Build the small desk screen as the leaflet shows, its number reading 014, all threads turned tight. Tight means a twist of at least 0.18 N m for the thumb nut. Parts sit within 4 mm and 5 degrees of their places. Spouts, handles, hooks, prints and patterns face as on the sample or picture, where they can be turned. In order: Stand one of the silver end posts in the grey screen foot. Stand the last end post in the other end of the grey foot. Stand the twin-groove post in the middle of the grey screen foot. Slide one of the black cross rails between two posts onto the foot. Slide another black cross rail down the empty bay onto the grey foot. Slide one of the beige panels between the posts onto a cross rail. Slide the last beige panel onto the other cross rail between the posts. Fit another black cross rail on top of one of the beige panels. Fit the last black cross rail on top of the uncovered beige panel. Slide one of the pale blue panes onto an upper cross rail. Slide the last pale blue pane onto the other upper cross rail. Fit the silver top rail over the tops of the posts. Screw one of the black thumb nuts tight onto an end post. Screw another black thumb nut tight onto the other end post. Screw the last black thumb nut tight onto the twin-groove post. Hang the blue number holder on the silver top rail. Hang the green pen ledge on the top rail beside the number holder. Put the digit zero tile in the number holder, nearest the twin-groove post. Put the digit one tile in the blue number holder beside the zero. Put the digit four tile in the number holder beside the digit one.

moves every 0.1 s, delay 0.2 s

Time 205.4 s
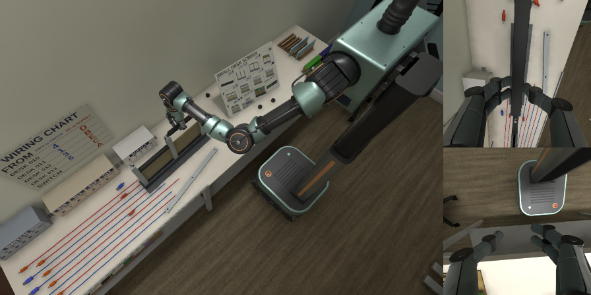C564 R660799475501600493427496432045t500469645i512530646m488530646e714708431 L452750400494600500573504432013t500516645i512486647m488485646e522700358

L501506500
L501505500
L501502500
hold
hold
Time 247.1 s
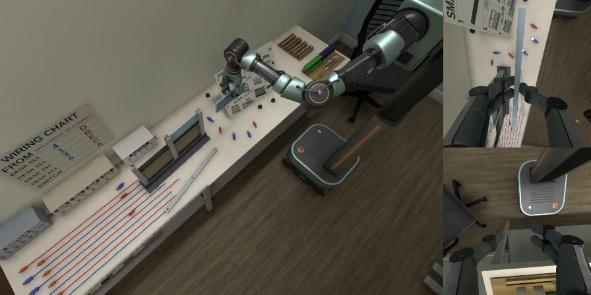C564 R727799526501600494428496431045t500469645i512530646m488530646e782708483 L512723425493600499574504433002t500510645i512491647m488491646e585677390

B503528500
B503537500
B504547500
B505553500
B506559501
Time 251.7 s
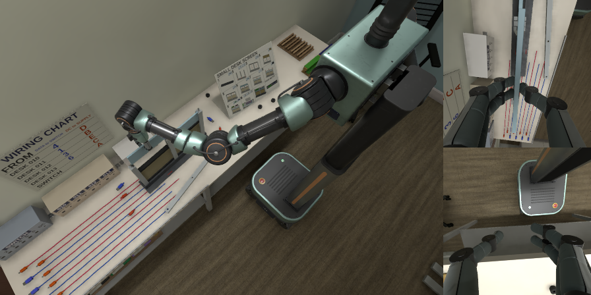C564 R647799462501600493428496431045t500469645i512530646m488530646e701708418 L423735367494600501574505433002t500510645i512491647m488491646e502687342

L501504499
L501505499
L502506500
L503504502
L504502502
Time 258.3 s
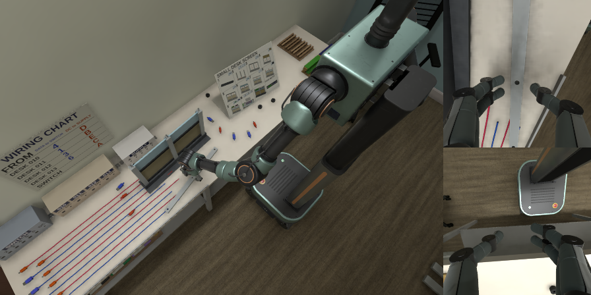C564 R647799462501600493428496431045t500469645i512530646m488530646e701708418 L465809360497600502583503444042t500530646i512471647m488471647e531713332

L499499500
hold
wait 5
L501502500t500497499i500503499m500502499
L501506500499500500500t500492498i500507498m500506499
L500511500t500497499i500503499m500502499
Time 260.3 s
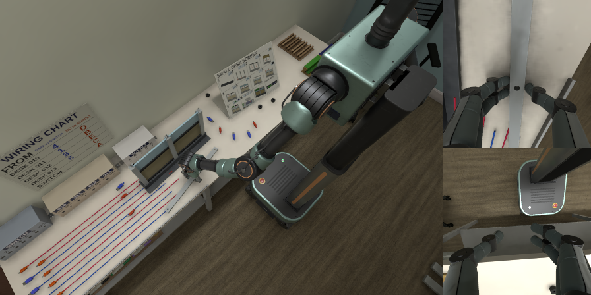C564 R647799462501600493428496431045t500469645i512530646m488530646e701708418 L465815360498600501583503444023t500521646i512481647m488481647e530715338

Lt500480491i500515494m500514494
Lt500469484i500524489m500522490
Lt500468482i500525488m500524489
Li500525488m500524489
L500496500
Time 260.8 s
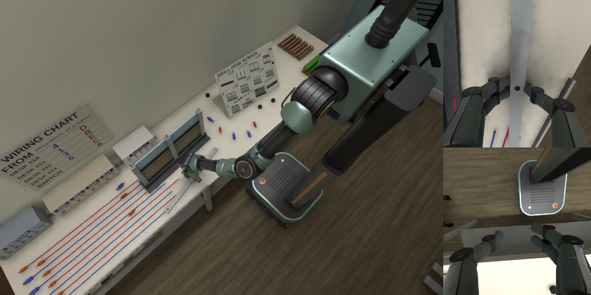C564 R647799462501600493428496431045t500469645i512530646m488530646e701708418 L465816360498600501583503444018t500518645i512483646m488483646e530715338

L500491500i500526488
L500480500
L500469501500501500500
L498456504
L496448507500502500500
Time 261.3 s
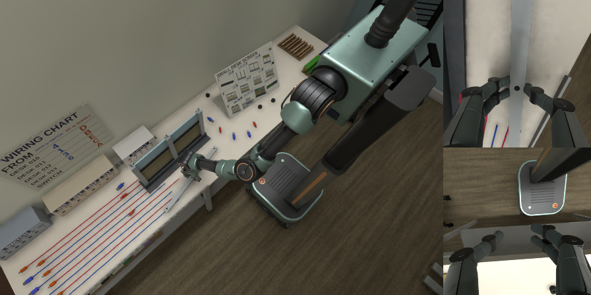C564 R647799462501600493428496431045t500469645i512530646m488530646e701708418 L465811360498600501583503444018t500518644i512483646m488483646e531714335

L493443511500503501500
L491443513499503501500
L490444514499503500500
L490444514499504500500
L490443515500504500500
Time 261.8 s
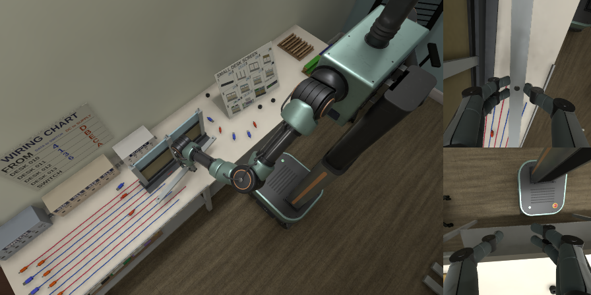C564 R647799462501600494428496431045t500469645i512530646m488530646e701708418 L461784364496600500580503440018t500518644i512483646m488483646e527704322

L489444516500504500500
L487445517499503500500
L486447520499503501500
L485450521499504501500
L484455521
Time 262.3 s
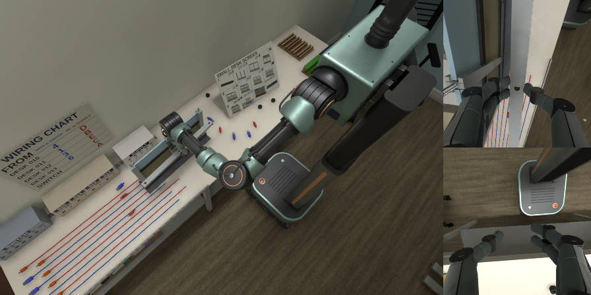C564 R647799462501600494428496431045t500469645i512530646m488530646e701708418 L455758371496600500576503435018t500518644i512483646m488483646e517692320

L487469518500502500500
L490484515500502500500
L493495510
L495501506
L497502503
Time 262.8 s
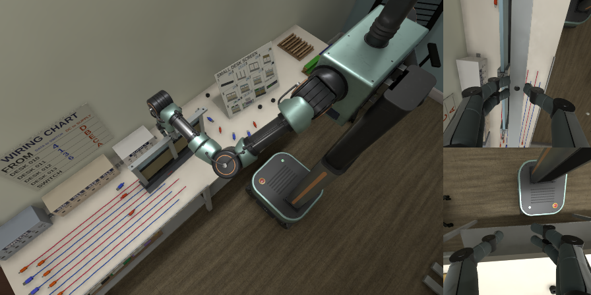C564 R647799462501600493428496431045t500469645i512530646m488530646e701708418 L447739382496600499573503431018t500518644i512483646m488483646e510694332

L500501502500500501500
L501499501
hold
Lt500470484m500525488
hold
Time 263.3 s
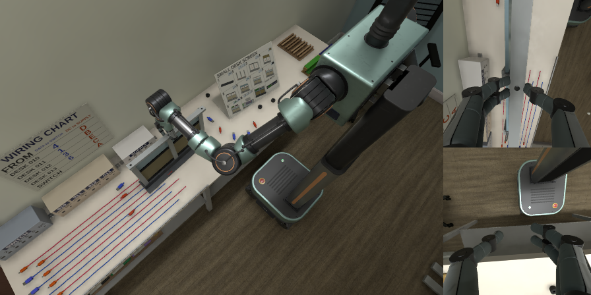C564 R647799462501600493428496431045t500469645i512530646m488530646e701708418 L445741383495600499573503431018t500518644i512483646m488483646e510697336

hold
hold
hold
L503497500
hold
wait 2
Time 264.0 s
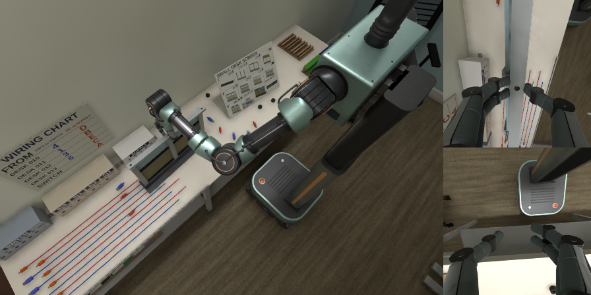C564 R647799462501600493428496431045t500469645i512530646m488530646e701708418 L445741383495600499573503431018t500518644i512483646m488483646e510697336

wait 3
L502499499
L501499499500499500500
L501499499
L501499499
hold
hold
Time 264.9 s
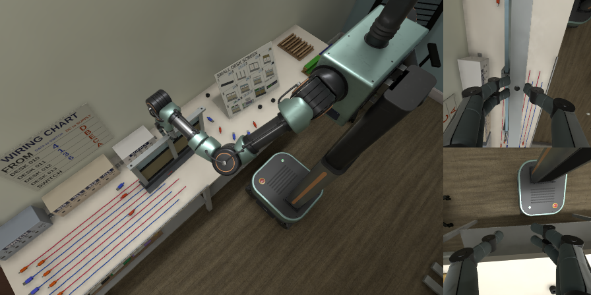C564 R647799462501600493428496431045t500469645i512530646m488530646e701708418 L445741383495600499573503432018t500518644i512483646m488483646e510696336

hold
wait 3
L498498504
L494498508
L491498511
L492498510
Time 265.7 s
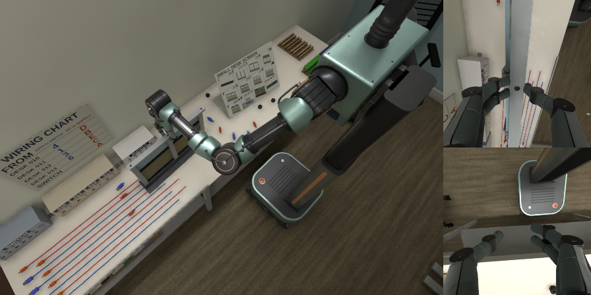C564 R647799462501600493428496431045t500469645i512530646m488530646e701708418 L445741383495600499573503432018t500518644i512483646m488483646e510697337

L495499507
L498501504
L500502501
L502504499
L502505499
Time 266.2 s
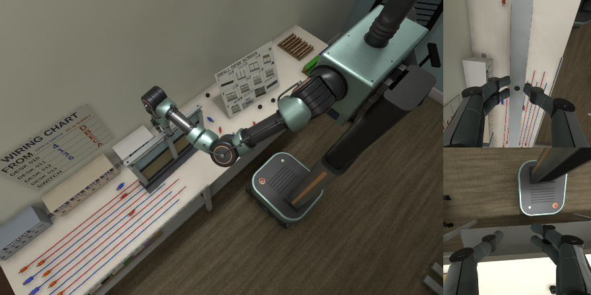C564 R647799462501600493428496431045t500469645i512530646m488530646e701708418 L440742387495600499573503432018t500518644i512483646m488483646e509699345

L502505500
L502504501
L502504501
L501504500
L501503499
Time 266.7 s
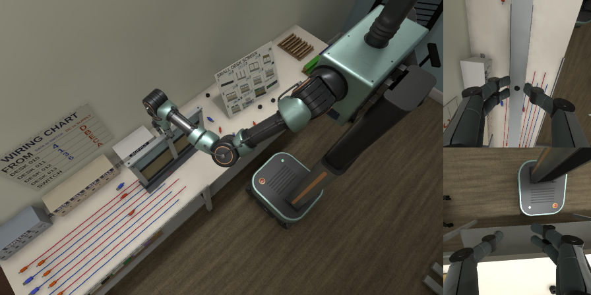C564 R647799462501600493428496431045t500469645i512530646m488530646e701708418 L441746387495600499573503432018t500518644i512483646m488483646e509700345

L502501499
L502499500
hold
hold
hold
L501498500501500500500
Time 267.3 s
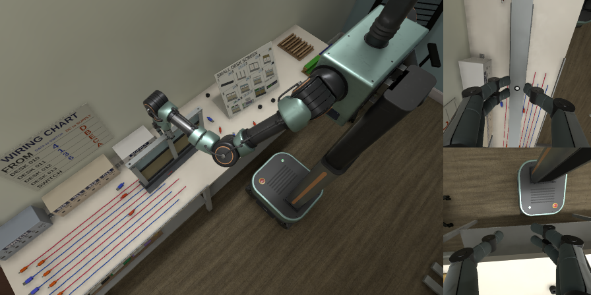C564 R647799462501600493428496431045t500469645i512530646m488530646e701708418 L440748387495600499573503432018t500518644i512483646m488483646e510701346

L501499499502500500500
L502500499502500500500
L502501499502500500500
L502502499502500500500t500471485m500526487
L501503499
L502503500
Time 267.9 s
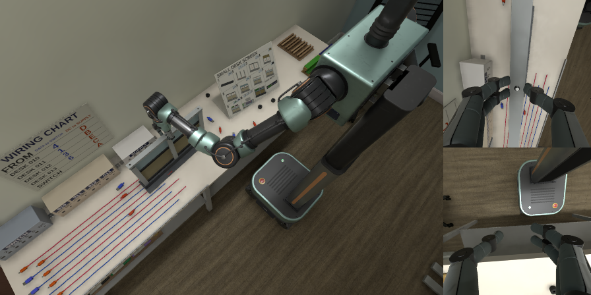C564 R647799462501600493428496431045t500469645i512530646m488530646e701708418 L440749387496600502573504432018t500518644i512483646m488483646e510701344

hold
hold
hold
hold
L501499500t500484494i500514495m500514495
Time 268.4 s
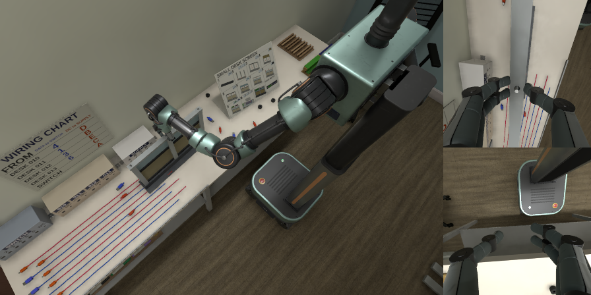C564 R647799462501600493428496431045t500469645i512530646m488530646e701708418 L440750387496600503573505432019t500518645i512483646m488483646e510701344

Lt500500501i500501500m500501500
L501498500t500501500i500499500m500499500
Lt500502500i500497500m500497500
Lt500503499i500497500m500497500
L501497500t500499499i500501499m500501499
L502491500t500507500i500492500m500493500
L503484500500499500500t500508500i500492500m500492500
L511479503500497500500
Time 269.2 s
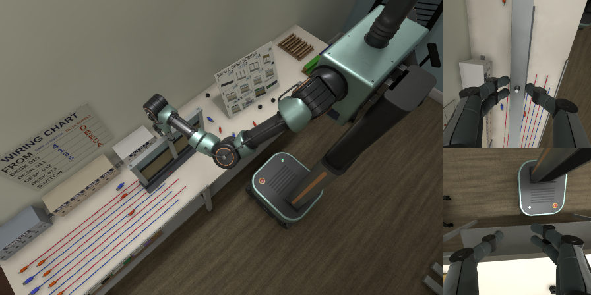C564 R647799462501600493428496431045t500469645i512530646m488530646e701708418 L440750387496600503573505432024t500521645i512480646m488480646e510701344

L521477506500493500500t500504500i500496500
L536480509500489499500m500498500
L548485512500485499500
L554492514500482499500
L554499515500481499500
